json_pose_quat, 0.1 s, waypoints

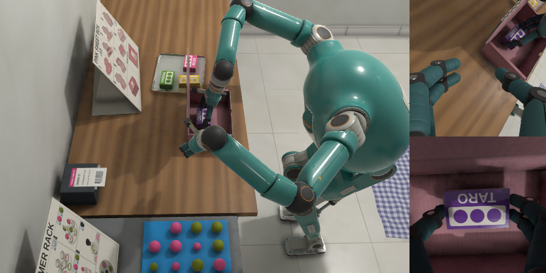R 543 -12 843, 26 -2 -97, -3 -100 1, 83, tips 0 -51 145, 12 49 147, -12 49 147. L 588 239 975, 20 -62 -76, -77 -58 27, 48, tips 0 33 145, 12 -31 146, -12 -32 147. Base. Camera 631 1228 2094, -5 -67 -74, -100 4 3
{"right": {"position": [0.543, -0.012, 0.843], "rotation": [0.008, 0.991, -0.014, 0.132], "gripper": 0.083, "thumb": [0.000, -0.051, 0.145], "index": [0.012, 0.049, 0.147], "middle": [-0.012, 0.049, 0.147]}, "left": {"position": [0.588, 0.239, 0.975], "rotation": [0.259, 0.857, -0.381, 0.230], "gripper": 0.048, "thumb": [0.000, 0.033, 0.145], "index": [0.012, -0.031, 0.146], "middle": [-0.012, -0.032, 0.147]}, "base": [0.000, 0.000, 0.000]}

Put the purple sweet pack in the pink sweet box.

{"right": {"position": [0.543, -0.012, 0.834], "rotation": [0.005, 0.991, -0.014, 0.134], "gripper": 0.069, "index": [0.012, 0.048, 0.147], "middle": [-0.012, 0.048, 0.147]}, "left": {"position": [0.587, 0.238, 0.975], "rotation": [0.257, 0.860, -0.378, 0.228], "index": [0.012, -0.032, 0.146], "middle": [-0.012, -0.032, 0.146]}, "base": [-0.001, 0.000, 0.000]}
